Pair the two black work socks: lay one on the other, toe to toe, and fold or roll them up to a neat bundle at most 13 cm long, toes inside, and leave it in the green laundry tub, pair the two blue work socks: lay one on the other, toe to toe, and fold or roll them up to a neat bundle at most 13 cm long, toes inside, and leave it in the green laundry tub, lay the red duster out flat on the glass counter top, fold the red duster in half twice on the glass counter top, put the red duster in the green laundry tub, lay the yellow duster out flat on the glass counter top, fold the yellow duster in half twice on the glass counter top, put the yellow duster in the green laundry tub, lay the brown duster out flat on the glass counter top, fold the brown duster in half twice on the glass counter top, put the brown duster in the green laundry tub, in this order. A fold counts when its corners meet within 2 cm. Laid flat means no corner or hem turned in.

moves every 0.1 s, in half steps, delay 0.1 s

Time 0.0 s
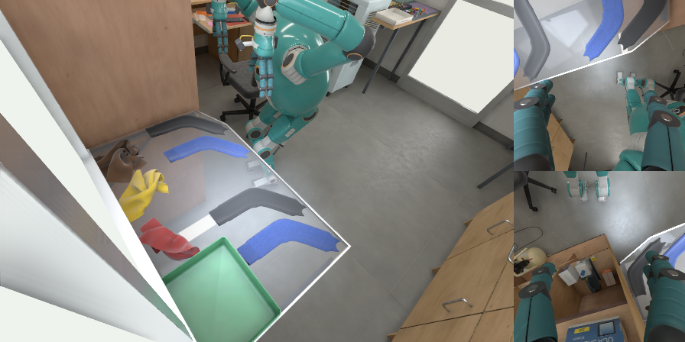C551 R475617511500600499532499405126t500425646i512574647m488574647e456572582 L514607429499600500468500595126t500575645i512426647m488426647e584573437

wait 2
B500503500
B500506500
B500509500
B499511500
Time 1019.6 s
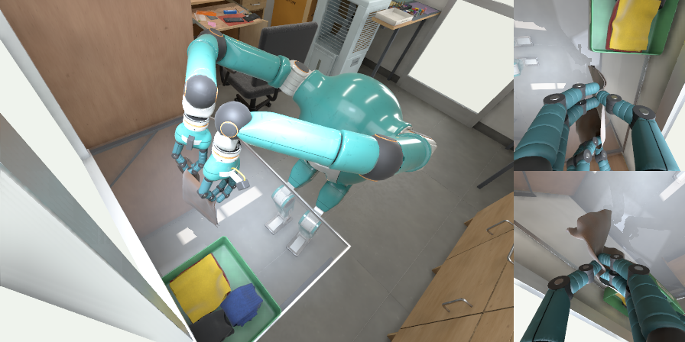C551 R467637359482597484598517490000t500495646i512506647m488504647e476591442 L488634334484598486425479438000t500505642i512492645m488493645e572585332

hold
hold
hold
hold
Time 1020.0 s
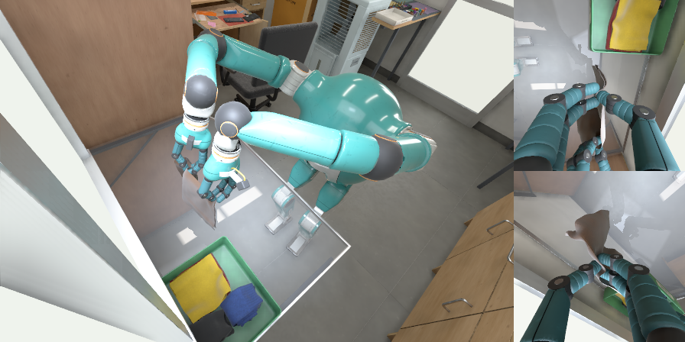C551 R467637359482597484598517490000t500495646i512506647m488504647e476591442 L488634334484598486425479438000t500505642i512492645m488493645e572585332

hold
hold
hold
hold
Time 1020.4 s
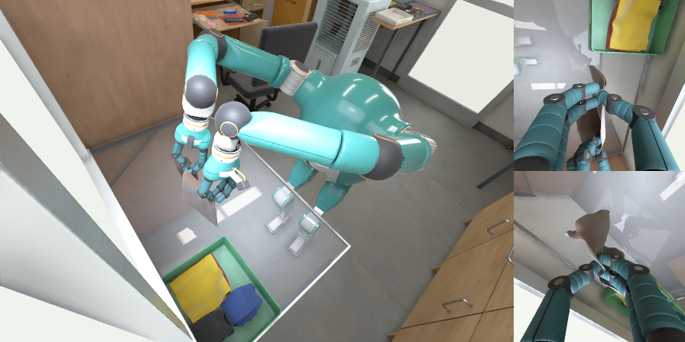C551 R467637359482597484598517490000t500495646i512506647m488504647e476591442 L488634334484598486425479438000t500505642i512492645m488493645e572585332

hold
hold
hold
hold
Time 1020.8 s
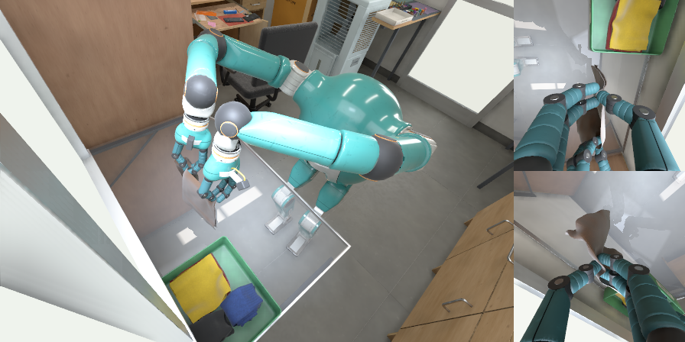C551 R467637359482597484598517490000t500495646i512506647m488504647e476591442 L488634334484598486425479438000t500505642i512492645m488493645e572585332

hold
hold
hold
hold
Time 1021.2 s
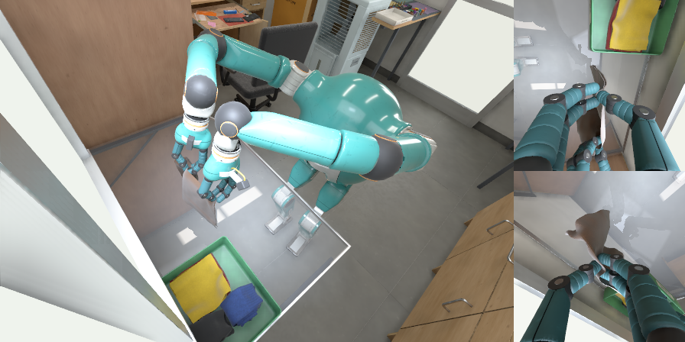C551 R467637359482597484598517490000t500495646i512506647m488504647e476591442 L488634334484598486425479438000t500505642i512492645m488493645e572585332

hold
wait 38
R499500499504490499500 L499500499501500499500
R497500497510478496500 L499500496504500496500
R496498499511474494500 L499502496504500496500
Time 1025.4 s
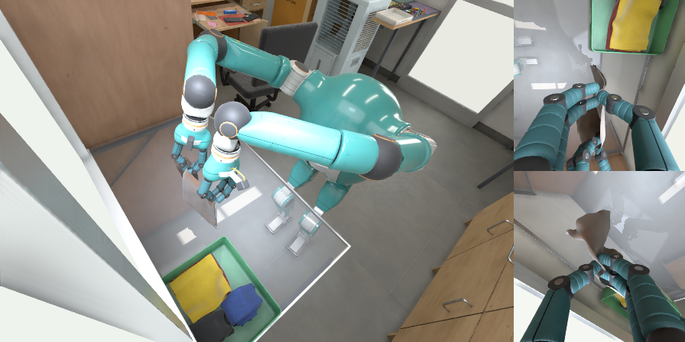C551 R467637359483597485599516495000t500495646i512506647m488504647e476591441 L488634333485598487425480437000t500505642i512492645m488493645e571585333

R496498499511474494500 L499502496504500496500
R497498500510474496500 L499500499504500496500
R499498499510476496500 L499500499504500496500
R499498499506486497500
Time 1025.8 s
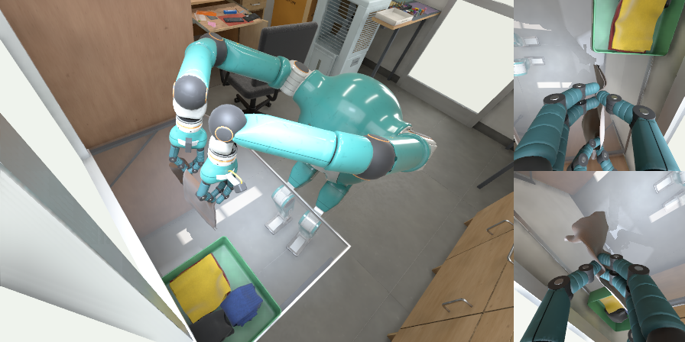C551 R467637359489599491598512516000t500495646i512505647m488504647e476592438 L488634333488599491424485437000t500505642i512492645m488493645e569587334

hold
R500500500
hold
hold
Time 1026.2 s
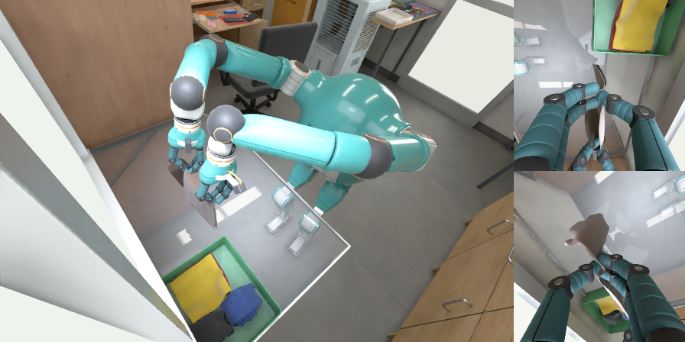C551 R467637359491599492597511520000t500495646i512505647m488504647e477592436 L488634333489599491424486437000t500505642i512492645m488493645e569587335

hold
hold
hold
hold
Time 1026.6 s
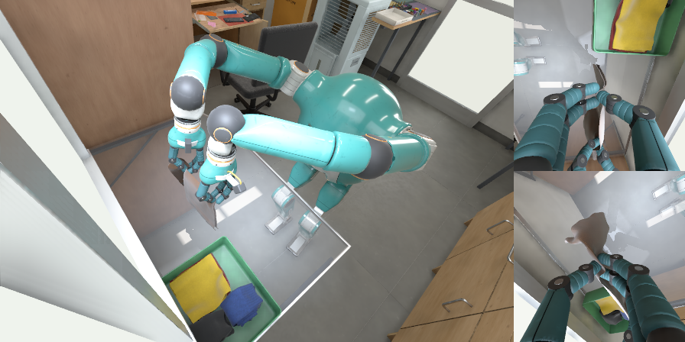C551 R467637359491599492597511520000t500495646i512505647m488504647e477592436 L488634333489599491424486437000t500505642i512492645m488493645e569587335

hold
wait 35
R499500499503488500500 L499502499
R499500499504478499500 L499504496
R497502497504476499500e503498494 L499504496
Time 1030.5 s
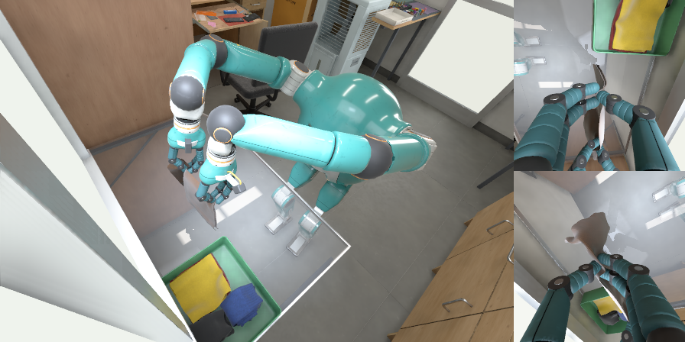C551 R466637359491599492596511525000t500495646i512505647m488504647e477593436 L488635333489599491424486437000t500505642i512492645m488493645e569588335

R496502499504476499500 L499504496
R497502500503476500500 L500506497
R500506500503476500500 L501510499
R501510501503484500500 L503512500
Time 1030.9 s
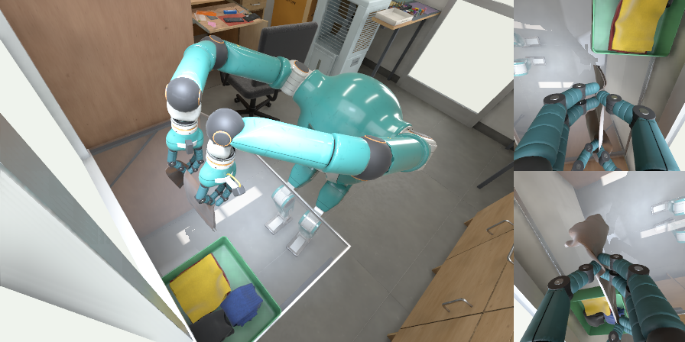C551 R466637358493600494590509542000t500495646i512505647m488504647e477593435 L488636332489599491424486437000t500505642i512492645m488493645e568588335

R504516501503492500500 L504518501
R509522506501494501500 L511524506
R517528511 L518528510
R527532518499498501500 L528532517
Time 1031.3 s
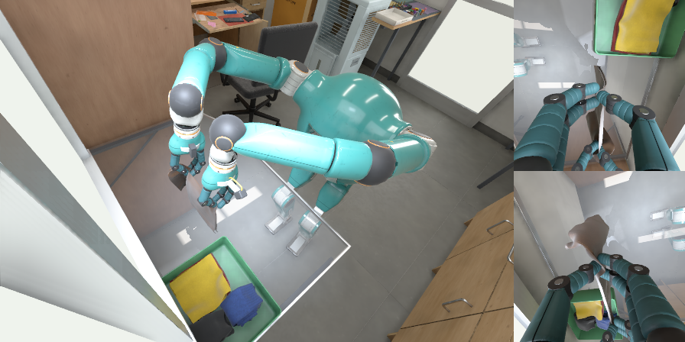C551 R467641359493600495587509549000t500495646i512505647m488504647e476594435 L489640333489599491424486437000t500505642i512492645m488493645e570589332

R535536524497498503500 L537538523499500501500
R541538530497500503500e490502538 L543540528497500503500
R543538531497500503500 L544538530e534486474
R543536531497500503500 L544536530499500501500
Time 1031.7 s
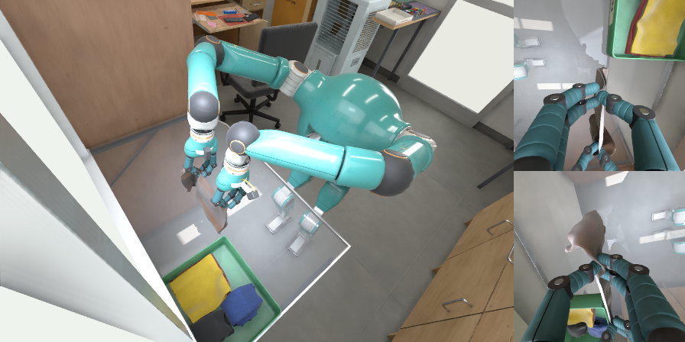C551 R475649364491599493586512549000t500495646i512505647m488504647e474596441 L497648338487599489424483437000t500505642i512492645m488493645e576588325

R541536530496500501500 L543536528
R541540530496500501500 L544540530499500501500
R543540531497500503500 L544542530497500503500
R543540531 L541542530497500503500
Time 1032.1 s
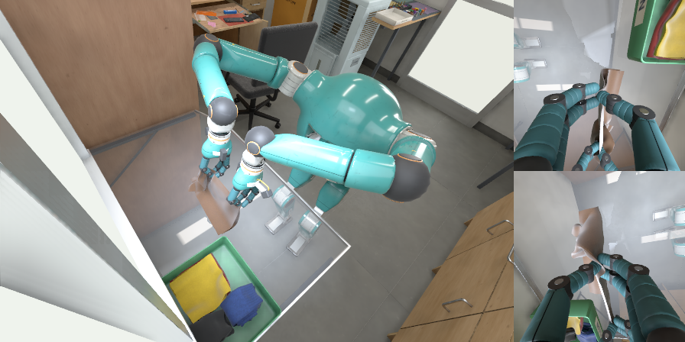C551 R484657371488599490586515549000t500495646i512505647m488504647e472598448 L506657344486598488424481437000t500505642i512492645m488493645e581586321

R541542532499500501500 L543542531497500503500
R540540531496500504500 L541540530
R538538530496500504500 L540538528497500503500
R537534528496500504500e499506507 L538536527499500504500
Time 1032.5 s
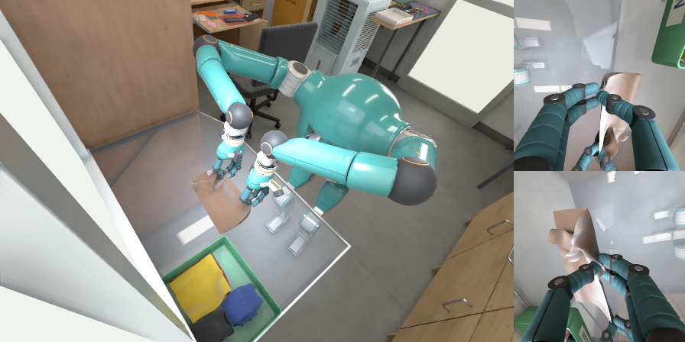C551 R493666377485598487585519549000t500495646i512505647m488504647e471600451 L515666351483598486425478438000t500505642i512492645m488493645e584586319

R534530525496500504500e500504503 L535532524499500504500
R531526523496500504500e500504500 L533528521497500503500
R527524521497500503500 L527524521497500503500
R524520521497500503500 L526520520497500503500
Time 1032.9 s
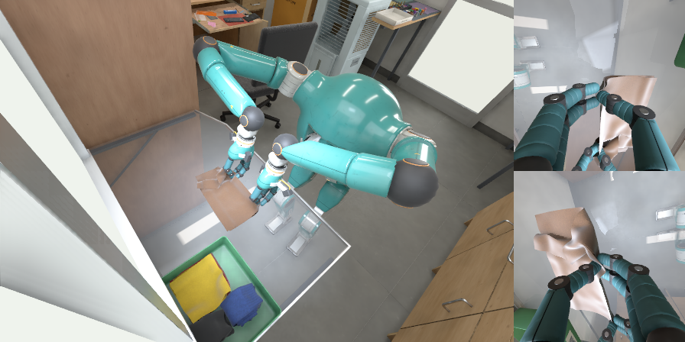C551 R500672382482597484585523548000t500495646i512505647m488504647e471602452 L522672356480597484426474438000t500505642i512492645m488493645e584586319

R521518518497500503500 L523518517
R513510510 L514510508499500501500
hold
R500500500
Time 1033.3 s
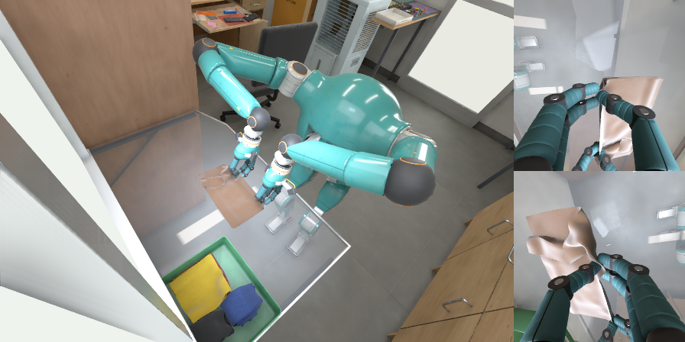C551 R504675385480597483584526547000t500495646i512505647m488504647e470603452 L526675359479596482426472439000t500505642i512492645m488493645e583586319

hold
L500500500
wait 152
R499498499507498493500t500523486m500482490
R499498496514498486500t500511492i500492494m500493495
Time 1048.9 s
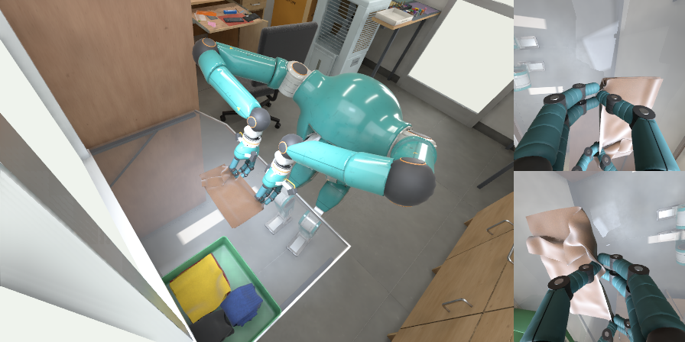C551 R504675385481597484584525548000t500495646i512505647m488504647e470603452 L526675359479596483426472439000t500505642i512492645m488493645e583586319

R499498493514498483500t500489498i500511498m500513499
R501498493514496483500t500480500i500520499m500524500
R500498494515496482500t500475502i500522501m500525501
R500498494515498482500t500482501i500517501
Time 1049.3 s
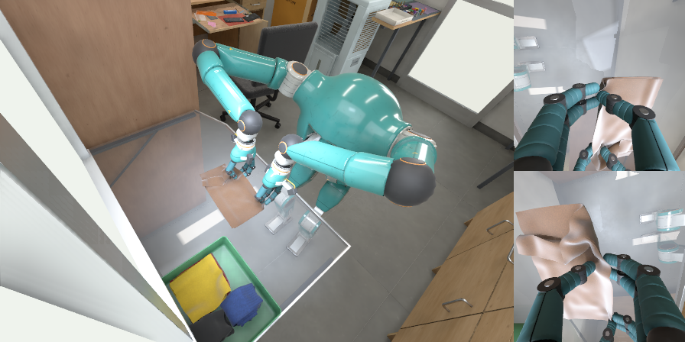C551 R504675384494600494585508551020t500481645i512518646m488519646e471603451 L526675359479596482426472439000t500505642i512492645m488493645e583586319

R499498493515498482500t500492500m500507500
R499498493514498483500
R501498493514498483500i500501500
R500498494514498483500
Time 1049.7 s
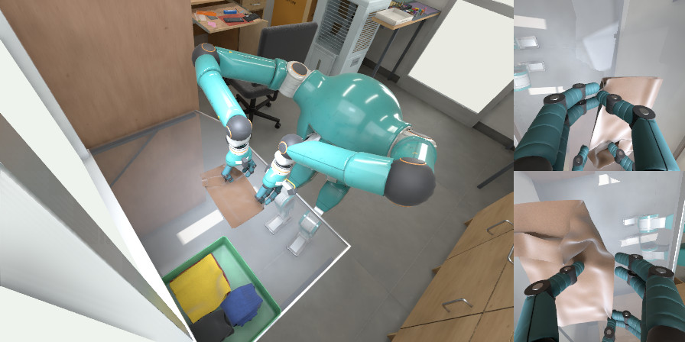C551 R504674383509599507584489553044t500469645i512530647m488530647e471605447 L526675359479596483426472439000t500505642i512492645m488493645e583586319

R500498494515496482500e501504482
R499498493515496482500 Le499496504
R499498493514498483500
R500500494513498484500
